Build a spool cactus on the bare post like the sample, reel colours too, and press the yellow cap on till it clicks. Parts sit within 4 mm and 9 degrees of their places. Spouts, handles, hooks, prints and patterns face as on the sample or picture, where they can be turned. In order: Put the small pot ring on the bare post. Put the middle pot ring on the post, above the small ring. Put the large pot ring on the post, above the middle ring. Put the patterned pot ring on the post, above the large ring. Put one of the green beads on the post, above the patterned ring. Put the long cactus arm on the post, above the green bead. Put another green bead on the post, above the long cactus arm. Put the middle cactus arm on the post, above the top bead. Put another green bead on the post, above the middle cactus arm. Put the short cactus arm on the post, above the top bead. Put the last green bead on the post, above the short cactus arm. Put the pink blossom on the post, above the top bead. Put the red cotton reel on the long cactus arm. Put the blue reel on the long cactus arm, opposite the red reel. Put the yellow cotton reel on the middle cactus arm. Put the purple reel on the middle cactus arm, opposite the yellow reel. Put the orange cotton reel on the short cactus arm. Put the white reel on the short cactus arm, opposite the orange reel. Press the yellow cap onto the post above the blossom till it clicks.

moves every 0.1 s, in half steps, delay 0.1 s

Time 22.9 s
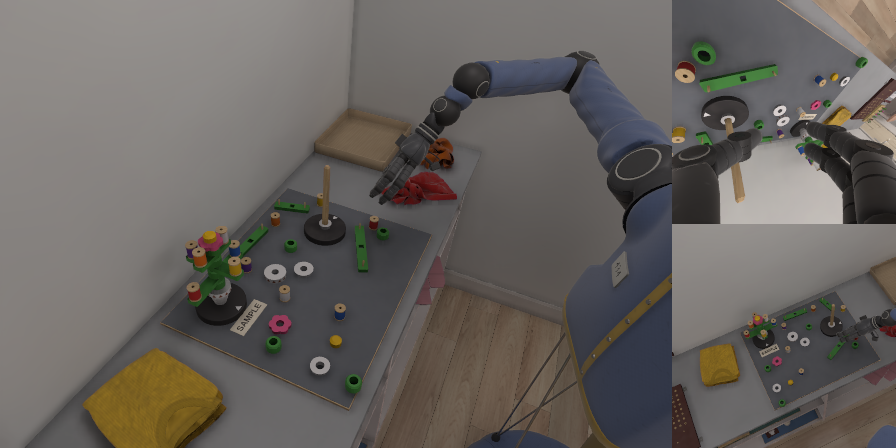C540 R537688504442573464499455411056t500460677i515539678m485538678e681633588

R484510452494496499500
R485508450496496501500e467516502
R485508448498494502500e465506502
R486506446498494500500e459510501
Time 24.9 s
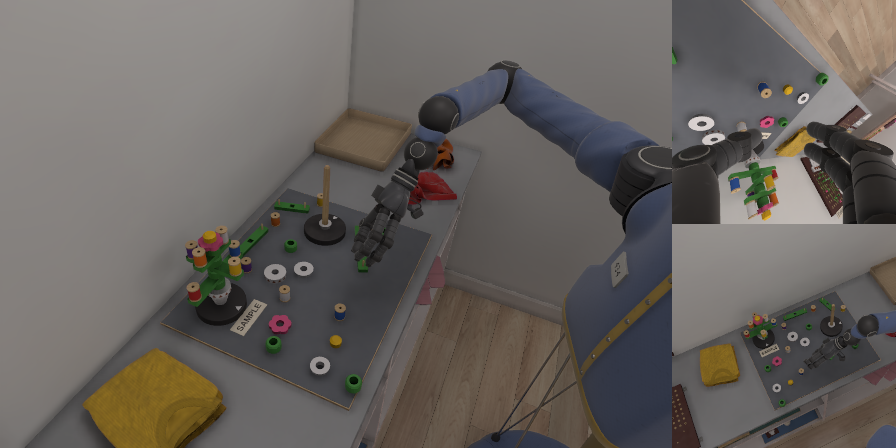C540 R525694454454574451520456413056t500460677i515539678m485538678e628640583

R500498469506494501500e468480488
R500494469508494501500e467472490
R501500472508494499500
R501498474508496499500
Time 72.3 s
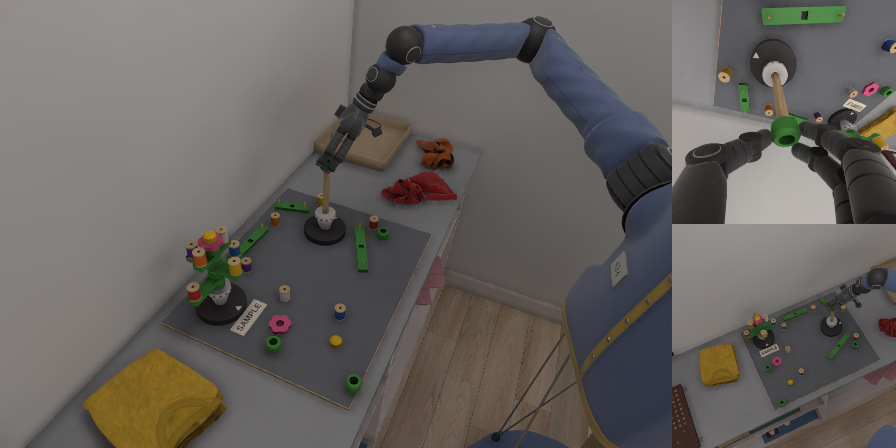C540 R501681529451586488497484401028t500474676i515528678m485521676e641610584

R500558498
R500570498
R503574496
R503574496e498522502
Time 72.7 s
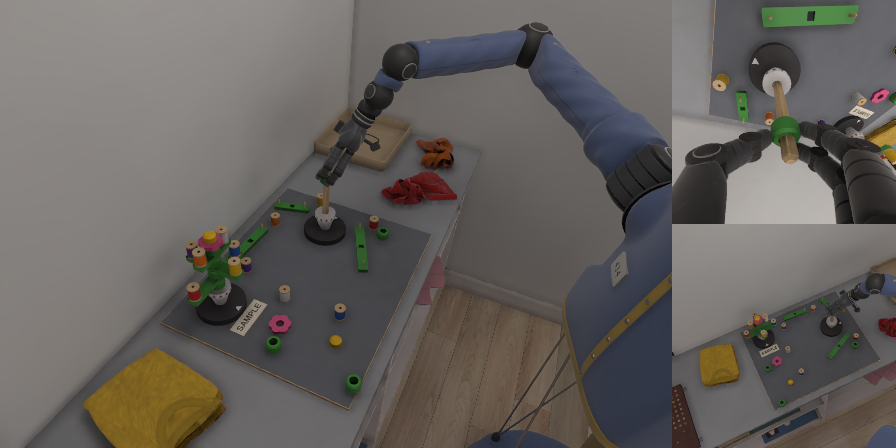C540 R501696529451586488497484401028t500474676i515527678m485521676e641616585

R503574496e498520502
R502564498e498520502
R502556498500500500500
R502544498
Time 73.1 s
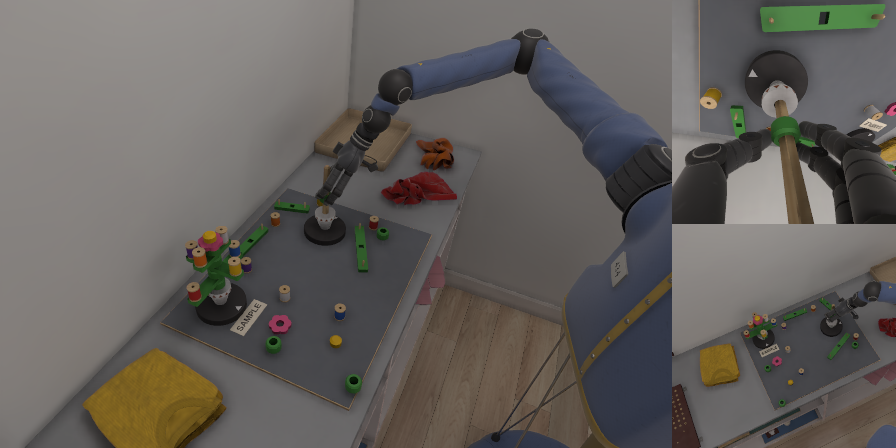C540 R501710529451586488497484401028t500474676i515527678m485521676e640619585

R503534496
R503522496
R500512498
R500502498
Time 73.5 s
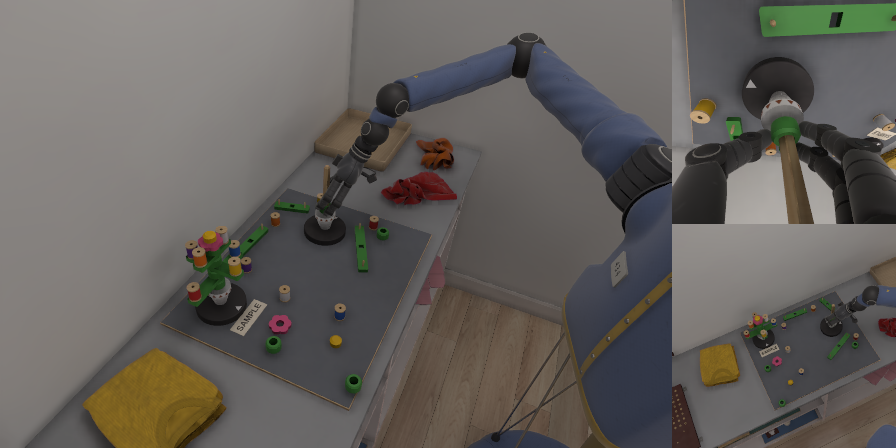C540 R501719529451587488497484401028t500474676i515527678m485521676e639621585

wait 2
Rt500503500i500495499
Rt500499500i500499500
Rt500499500i500502500m500502500
Rt500497500i500503500m500503500
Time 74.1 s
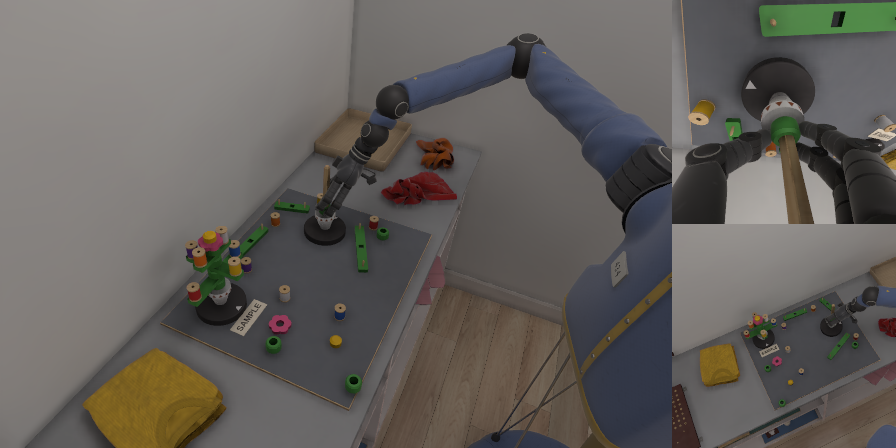C540 R501719529451586488497484401029t500473676i515528678m485521676e639622585

Rt500497500i500504500m500505500
Rt500494500i500506500m500508501
Rt500494500i500503500m500508501
Rm500507501
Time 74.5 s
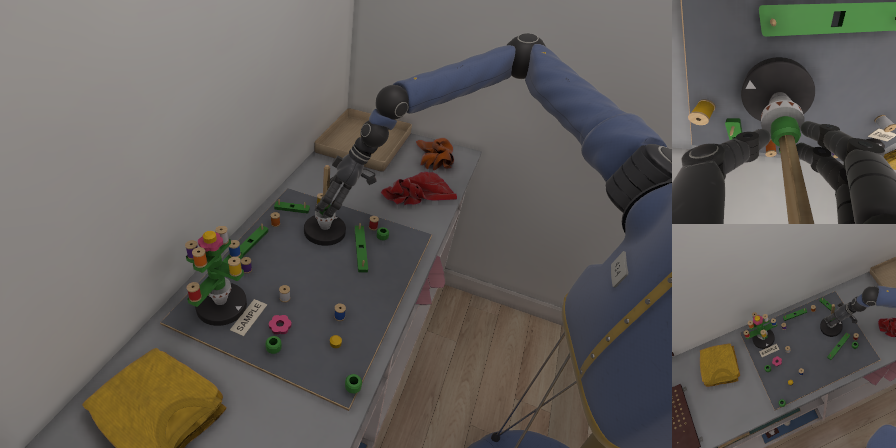C540 R501719529451586488497484401040t500468676i515533678m485528677e639622585

hold
Rm500503501
R500492498
R498482498
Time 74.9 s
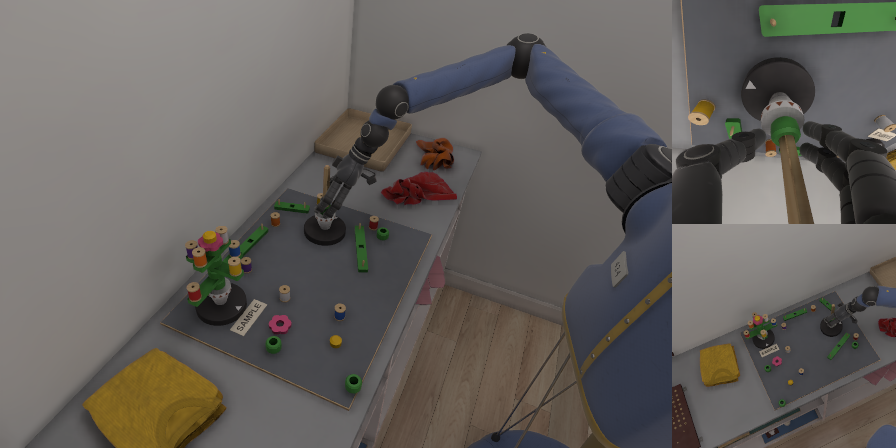C540 R501719529451586488497484401046t500465677i515534678m485533678e639622585

R493466495
R483448491
R466436486505498497500e460464486
R449430480509496494500
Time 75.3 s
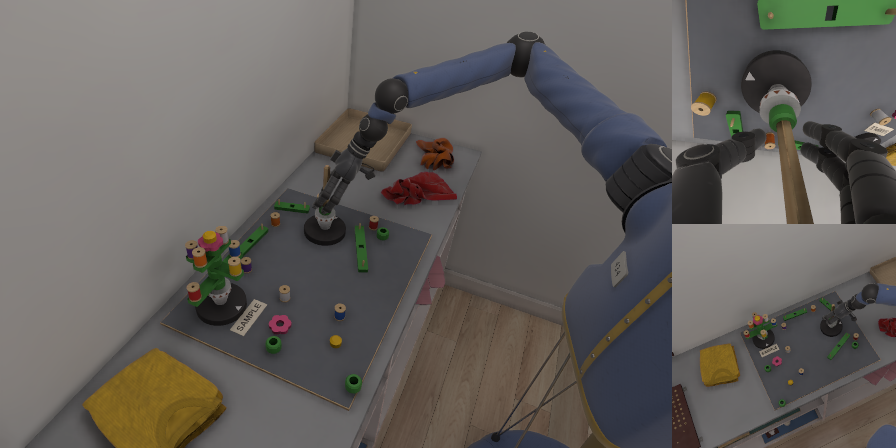C540 R498711528451586488497485401046t500465677i515534678m485534678e634617584

R430436473514496490500
R416454468516496489500
R406474468516496489500e375452440
R405494472516494489500e374460432
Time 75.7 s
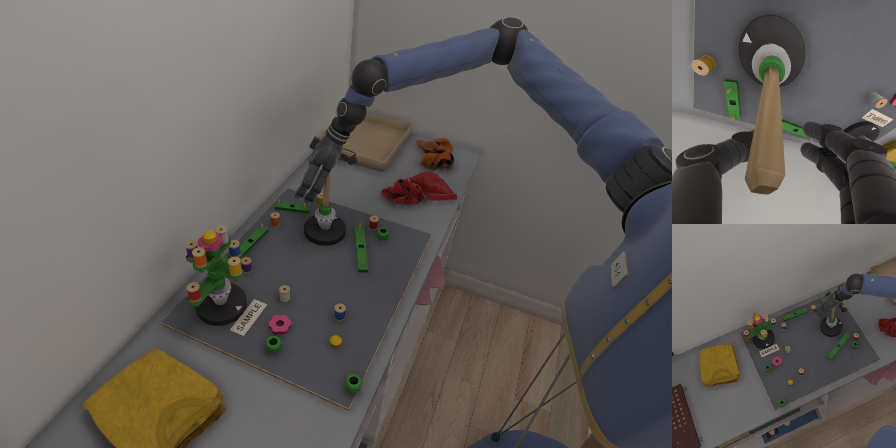C540 R482700523458590495500494400046t500465677i515534678m485534678e611606573

R405510476516494491500e379474429
R408528481518496491500e384490426
R415542488518496491500e390502425
R418554491518496493500e396512424
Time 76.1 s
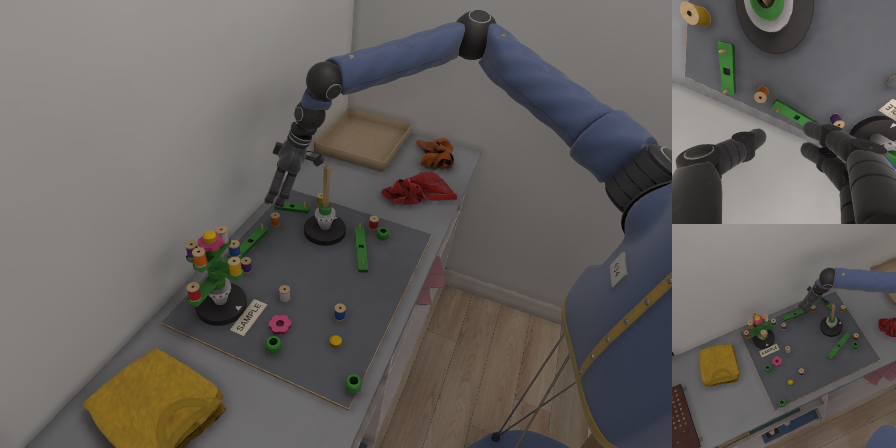C540 R461705518465594504504506400046t500465677i515534678m485534678e585601556

R428562495518496493500
R442566495516494493500
R456562494513496494500
R474556495511498498500
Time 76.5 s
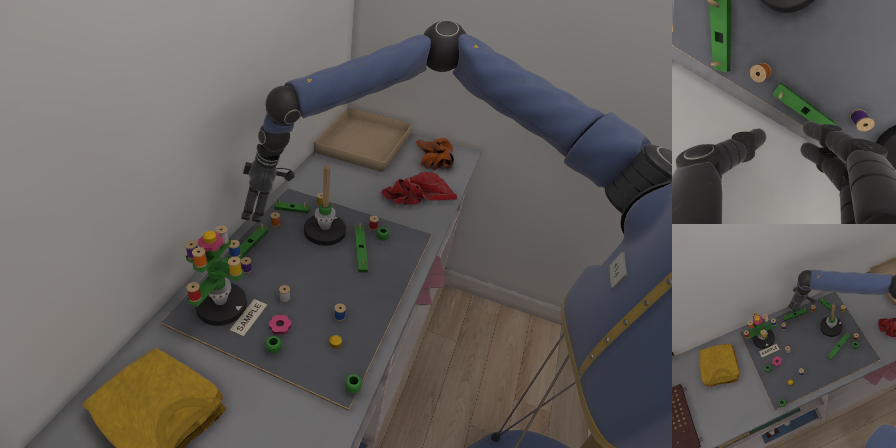C540 R446719517472595513509516402046t500465677i515534678m485534678e567606541

R491544496508498499500
R498526498
R500514498
hold
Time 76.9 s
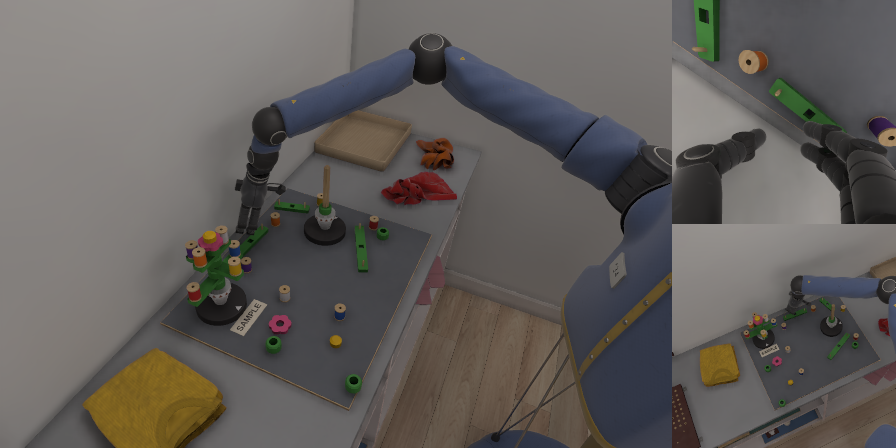C540 R444727517473595517510520403046t500465677i515534678m485534678e564610539

hold
R502496498
hold
hold
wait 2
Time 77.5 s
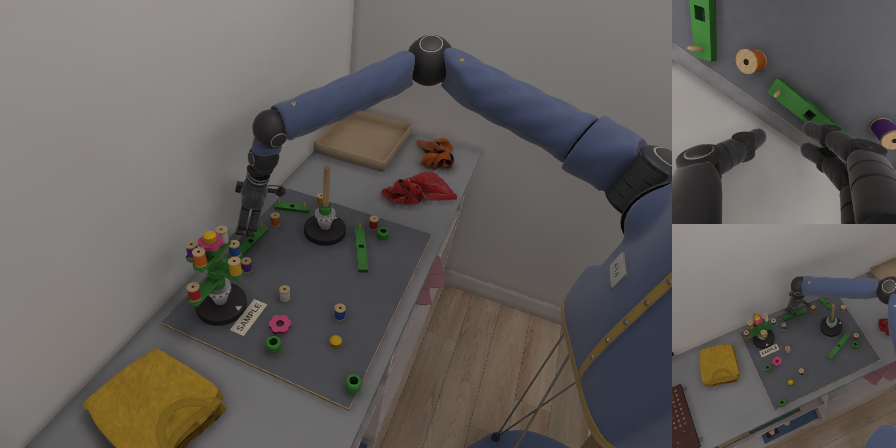C540 R444728517472595517510521403046t500465677i515534678m485534678e564610539

R502506498
R502514498
R502522500e493514495
R500524500
R502520498
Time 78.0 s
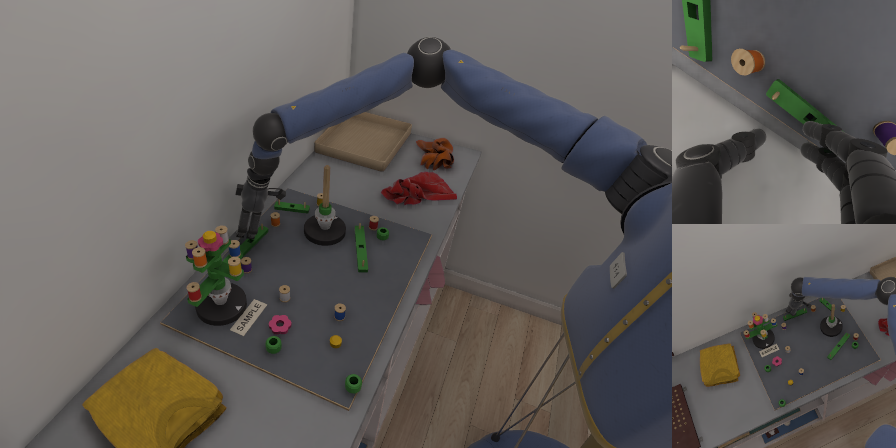C540 R444732517472595517510520403046t500465677i515534678m485534678e563612538

R502514498
R502506498
hold
hold
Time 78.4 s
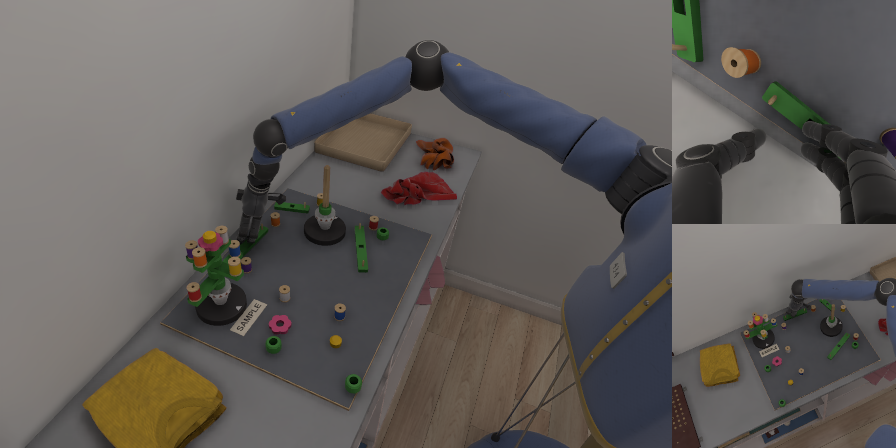C540 R444735517472595517510520403046t500465677i515533678m485534678e563613538

R511500494
R523500488i500501500
R532498481
R539498477
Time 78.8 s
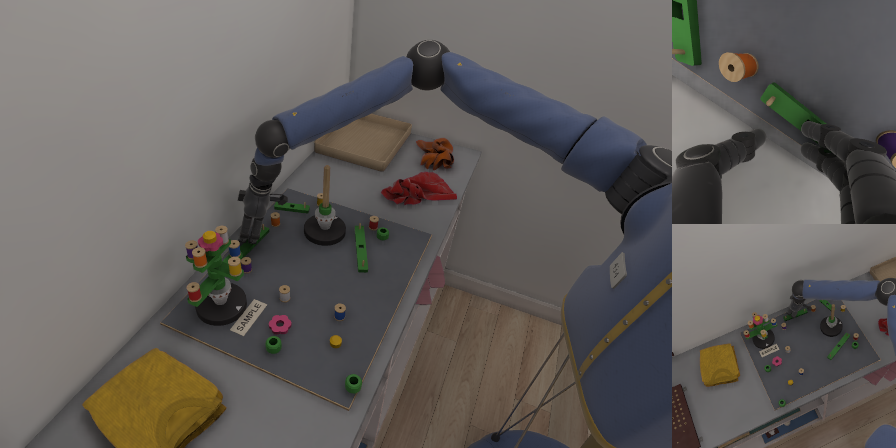C540 R445735516472595517510520403045t500465677i515532678m485534678e564613539

R534498480i500503501
R523498486i500504501
hold
R505498497i500504501
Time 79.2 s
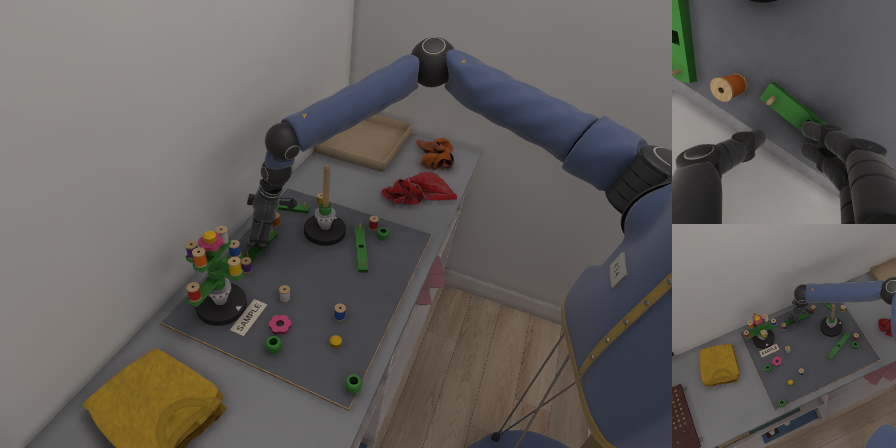C540 R452735513472594517510521403045t500465677i515532678m485534678e567613543

hold
Ri500505501
hold
R503490496
R507480497i500505501
R519466497e511486508
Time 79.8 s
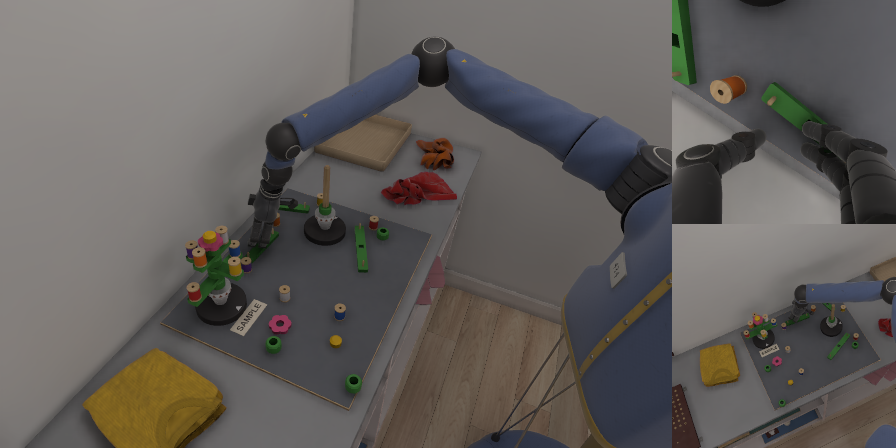C540 R452735513472595517510520403046t500465677i515534678m485534678e567612543

R529458495i500499500e518478513
R536462492i500497499e521480516
R536472492
R527482495
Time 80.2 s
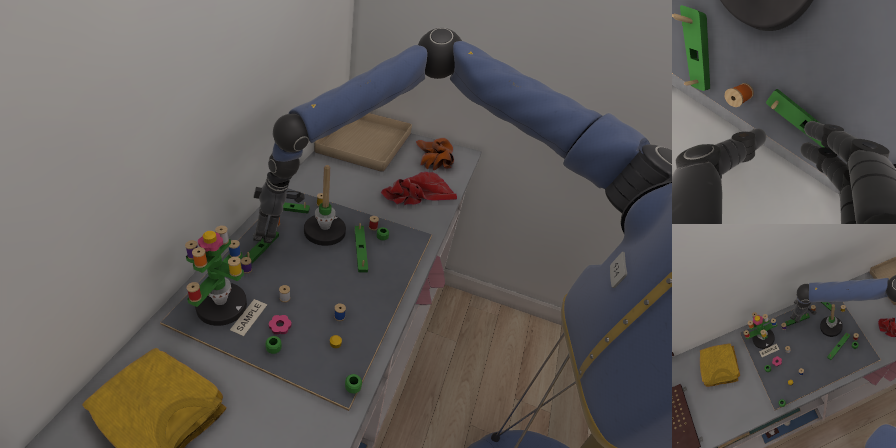C540 R459727512472594517510521403047t500465677i515535678m485534678e573607547

R519488495i500499500
hold
hold
hold
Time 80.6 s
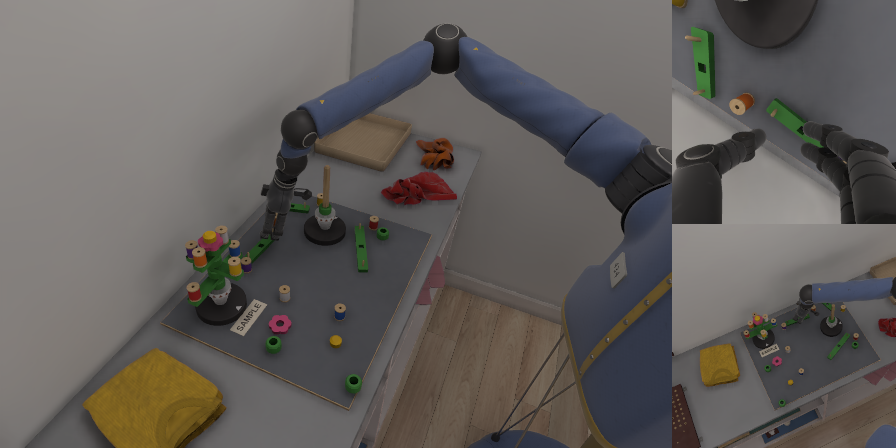C540 R462725511472594517510521403046t500465677i515534678m485534678e574606548

Rt500497501i500503501m500503501
Rt500484505i500516504m500517504
Rt500468505i500536504m500537504
Rt500455501i500543501m500543501
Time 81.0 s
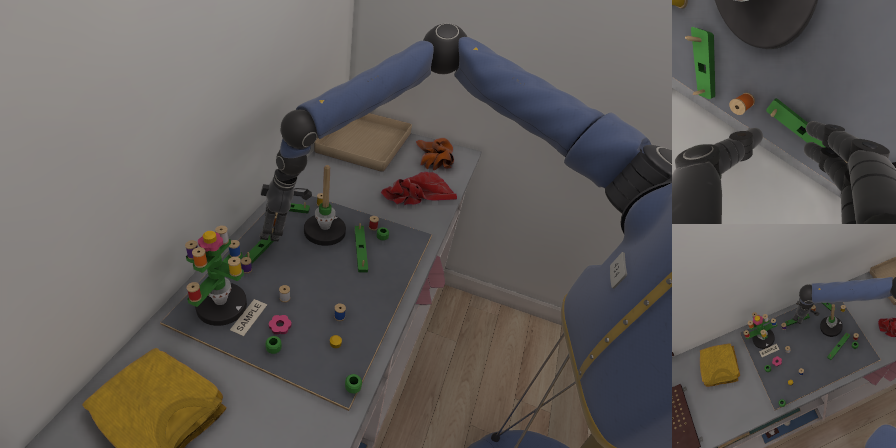C540 R462725511472595517510520403066t500455680i515543681m485544681e574606548

Rt500459496i500540496m500539496
Rt500475495m500524495
Rt500488496
hold
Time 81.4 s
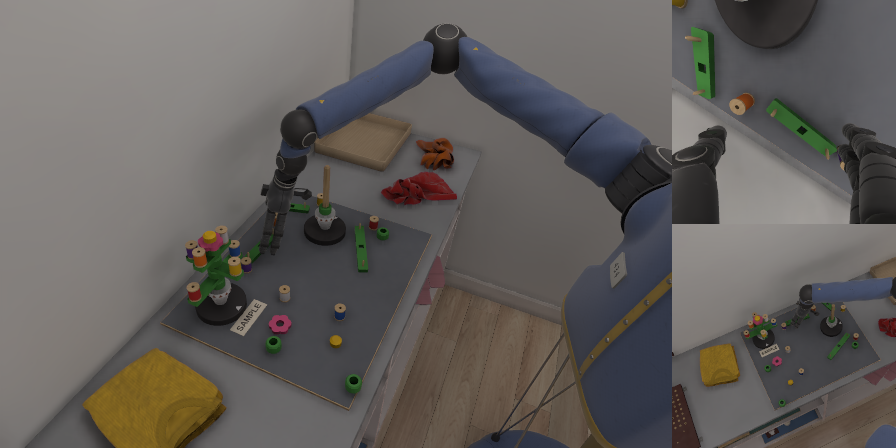C540 R462725511472595517510520403152t500411678i515588679m485588679e574606548

Rt500498499
R503494496t500508500i500492500m500492500
R505488497t500512500i500489500m500488500
R507480495500504500500t500511500i500489500m500489500
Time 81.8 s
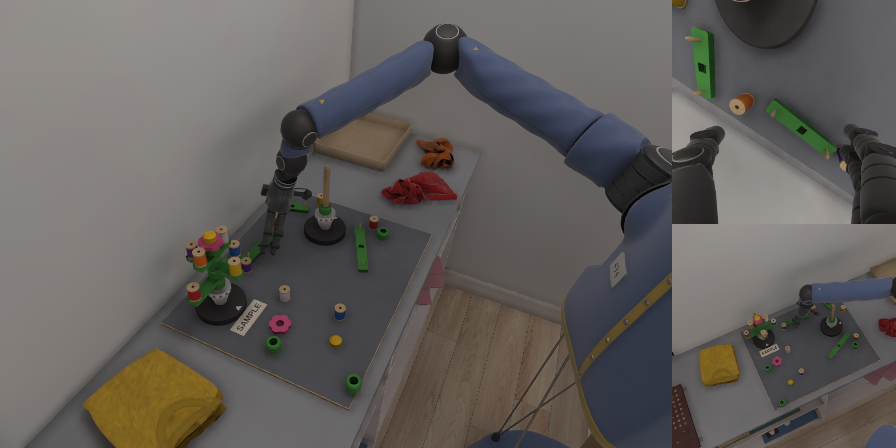C540 R462725511472595517510520403144t500416677i515582679m485582679e574606548

R513472494498510500500t500509499i500490499m500490499
R520468491498516498500t500507499i500490499m500489499
R526470491499522496500t500506500i500489500m500489500
R530474489497524495500t500506500i500488500m500488500
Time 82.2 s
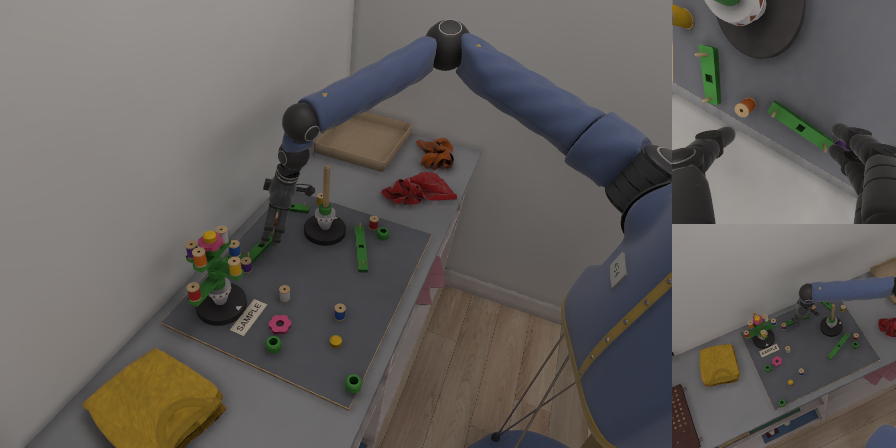C540 R465720510474595518502519402123t500425677i515570678m485570678e575604548

R533478488497524495500t500507500i500488500m500488500
R535480488497524495500t500508500i500488500m500488500e495490493
R535484486497526495500t500508500i500488500m500488500
R537488487497526495500t500509500i500488499m500488499e497490493
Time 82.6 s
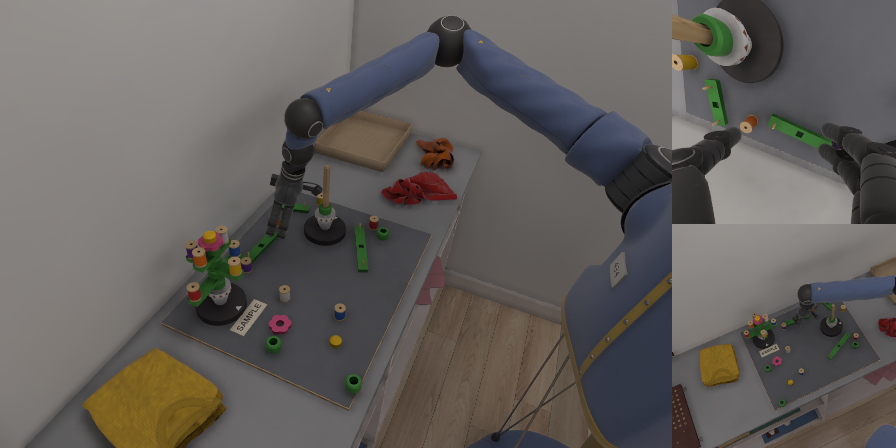C540 R473715508481596520481517403097t500435677i515554678m485554678e575600548

R537494485497524495500t500509500i500488494m500488494e499480492
R537496487497524495500t500510500i500488488m500488488e499480492
R539498487497524495500t500510500i500487484m500487484e499484494
R539500487494524497500t500510499i500489488m500489488e501480494
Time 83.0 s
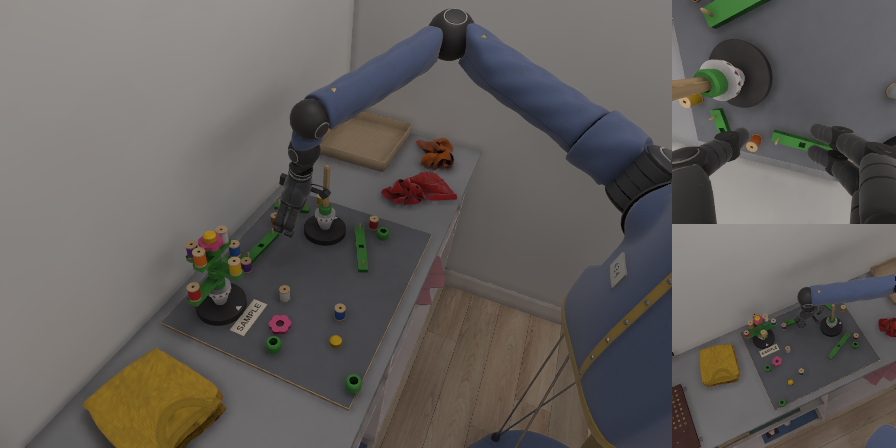C540 R480715506487597520466515407072t500445677i515539669m485539669e576597547

R537500487494524497500t500511491i500490494m500490494e503484496
R537500487496524497500t500512486i500498498m500498498e504496501
R539502487494526497500t500512484i500495499m500495499e505508507
R539502487494526497500t500511490
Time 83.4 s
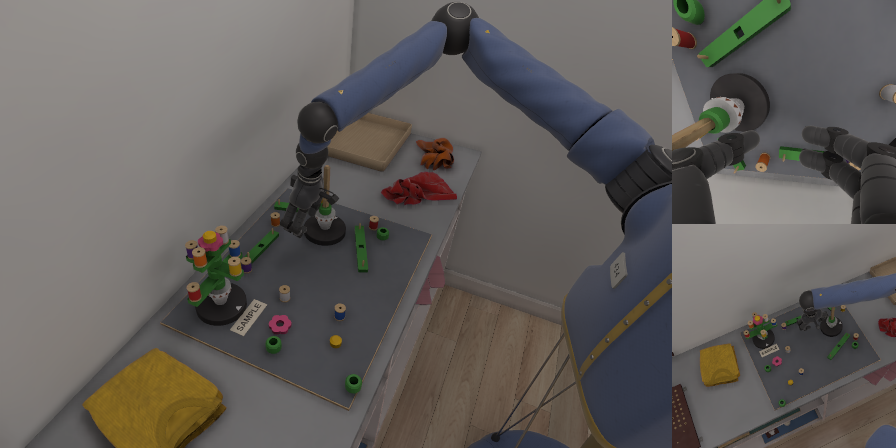C540 R489716503492598519450512414047t500460666i515530660m485530660e577593546

R539500487494524497500t500508495m500497500
R539502487496524499500t500506499e510504510
R539502489496524499500t500495504i500499500m500499500e511486504
R539500487494524499500t500498501i500497499m500497499e511484504
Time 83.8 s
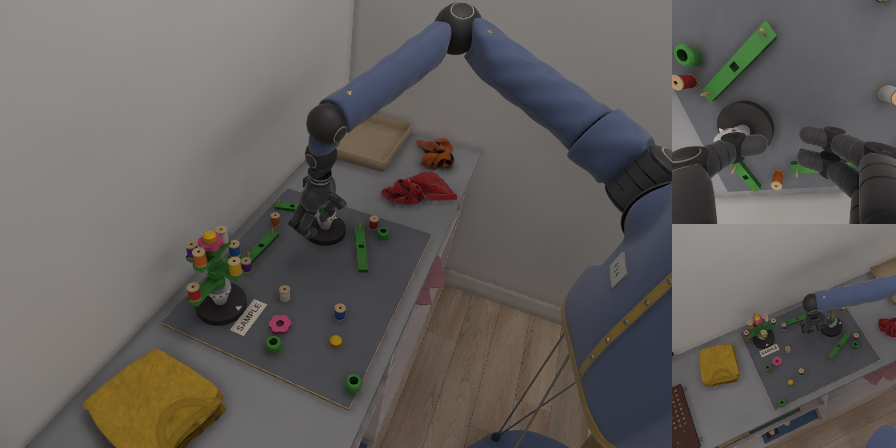C540 R497717501496599516435510425034t500470659i515526660m485527660e580594549

R539498487494524499500t500503499i500500501m500499500e514496511
R539502487494524499500i500501500m500501500
R539502489494524499500
R539500489494524499500
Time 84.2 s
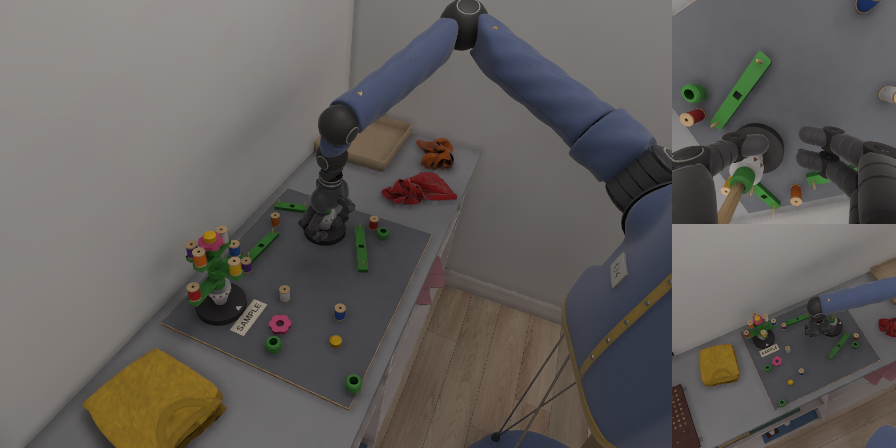C540 R505718499499599513422507438032t500471659i515526660m485526660e583592551

R539502489494524499500
R539504489496524499500
R539506489496524501500
R539508487496526501500e521514520
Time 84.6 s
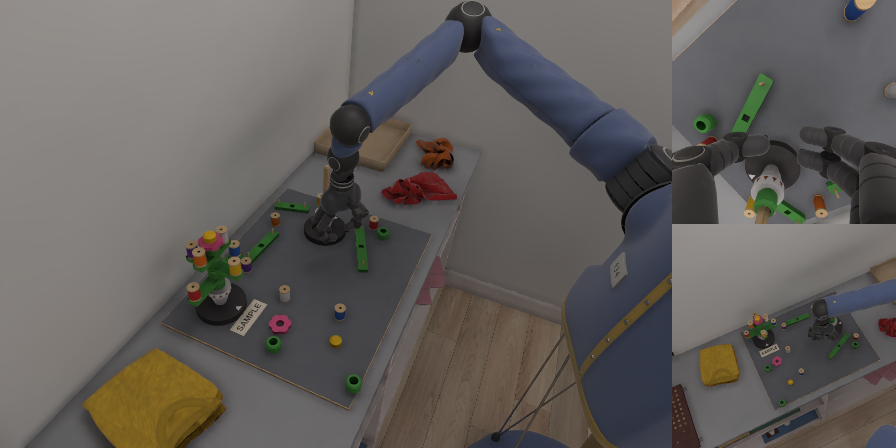C540 R514719496501600508411505455032t500472659i515527660m485527660e589595557

R539510489494526501500e523514520
R534510490494524501500
R534514490496524501500
R534518490496524501500
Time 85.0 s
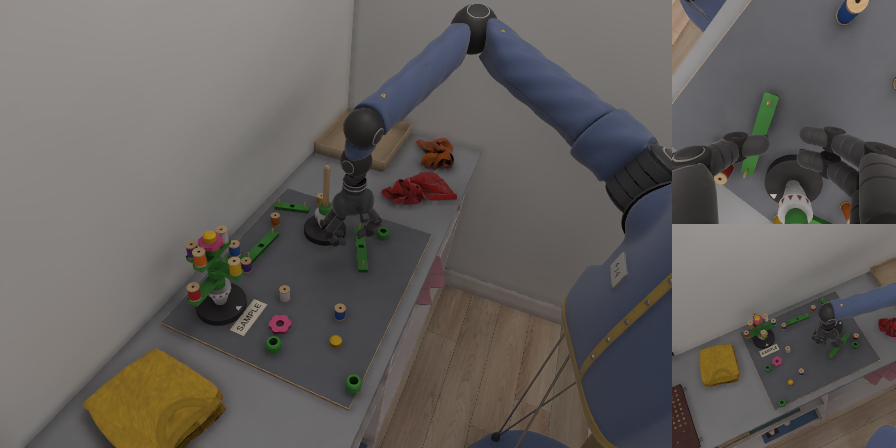C540 R521722495501600505405502470032t500472659i515527660m485527660e592597560

R532522490496524501500
R528524491496524501500
R526526491495522503500
R522526492495518503500
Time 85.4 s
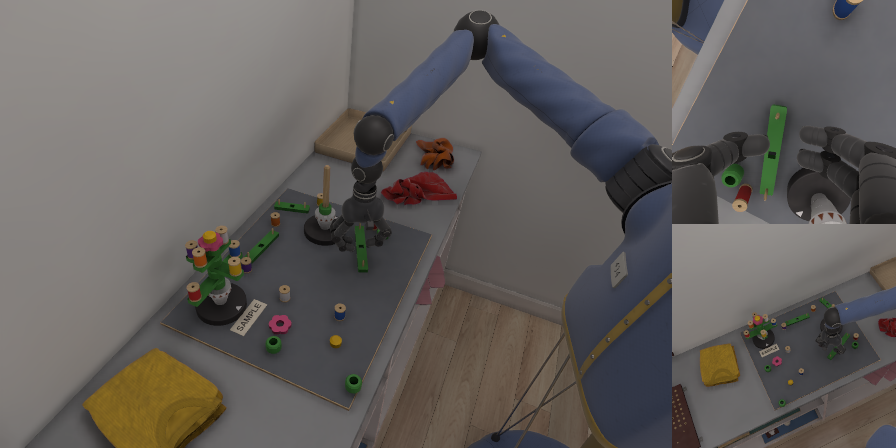C540 R528727493500600502401501488032t500472659i515527660m485527660e596602564

R515524495498512502500
R509520498e501512504
R505512497e498506500
R503504496
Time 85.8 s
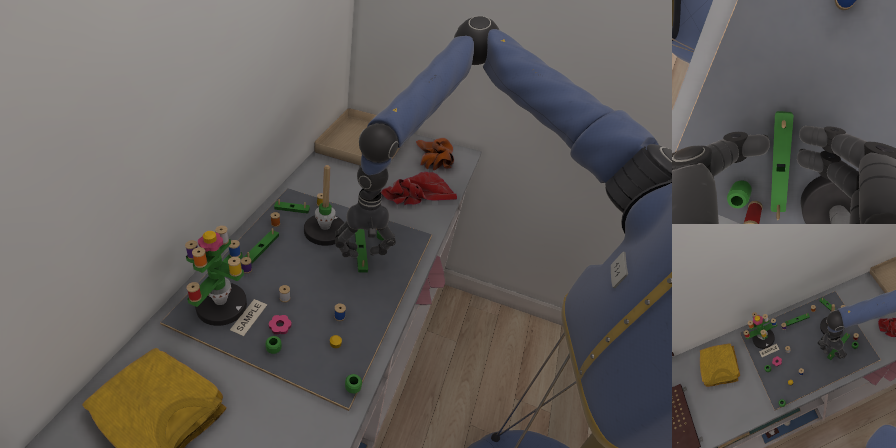C540 R530733492500600500400500495032t500472659i515527660m485527660e597606566

R502502498
hold
hold
hold
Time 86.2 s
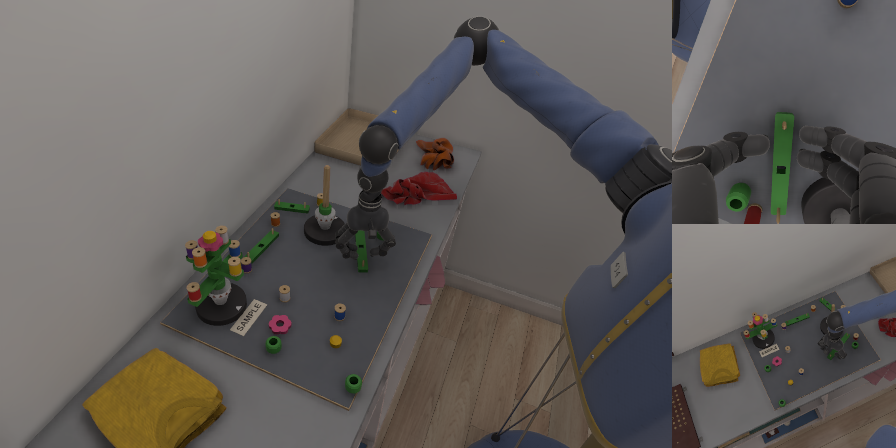C540 R530734492499600500400499495032t500472659i515527660m485527660e597606566

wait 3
R500508498
R501520496
R503528496
R502532498
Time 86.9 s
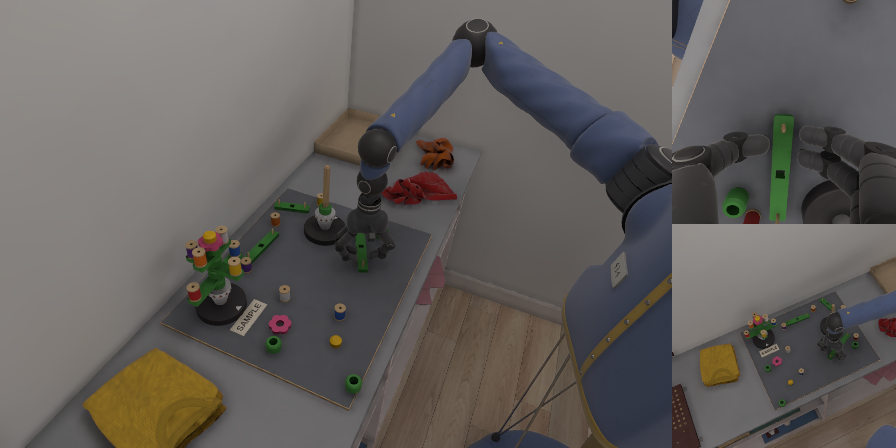C540 R530737492499600500400499495032t500472659i515527660m485527660e597608566

R502524498
R502514498
hold
R501500496
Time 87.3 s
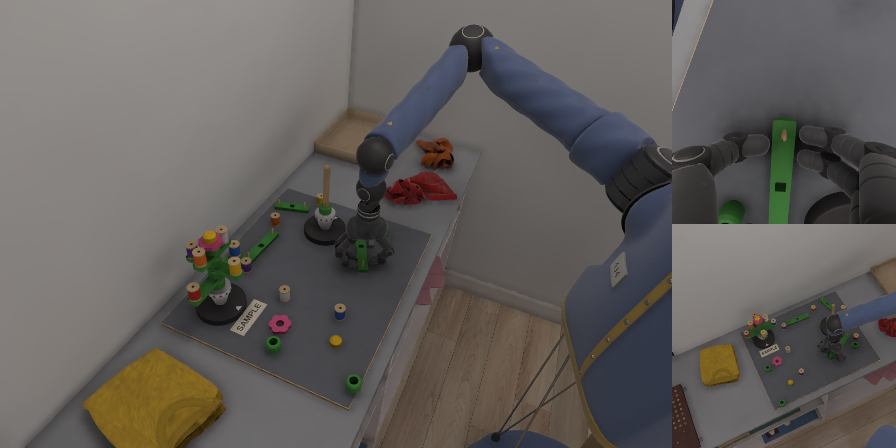C540 R530742492500600500400500495032t500472659i515527660m485527660e595611566

hold
hold
R502496498t500503500i500496500m500496500
Rt500504500i500495500m500495500
Rt500504500
